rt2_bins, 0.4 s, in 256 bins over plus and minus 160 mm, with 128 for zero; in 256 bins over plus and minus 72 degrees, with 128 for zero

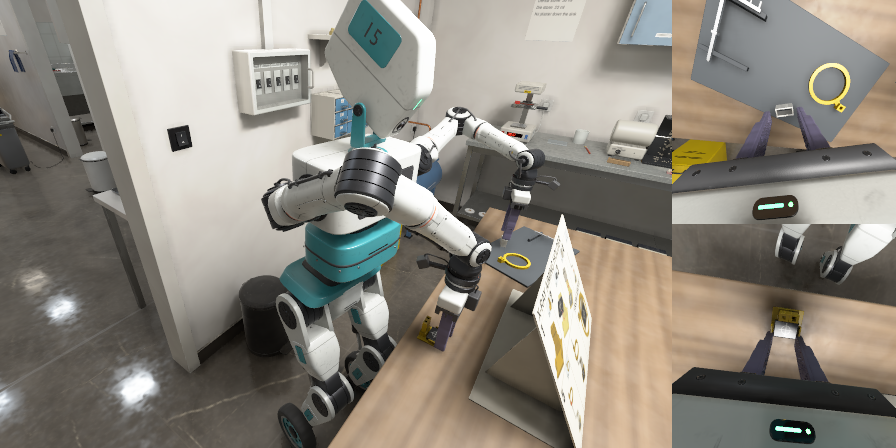R 395 -44 16, -1 -1 -100, -22 98 0, 41. L 302 484 59, 0 0 -100, 45 -89 0, 48. Base. Camera 612 -618 640, -63 60 -50, 68 74 3

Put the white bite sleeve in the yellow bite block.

0 128 129 133 128 128 128 152 128 128 128 128 128 128 160 128 128 128
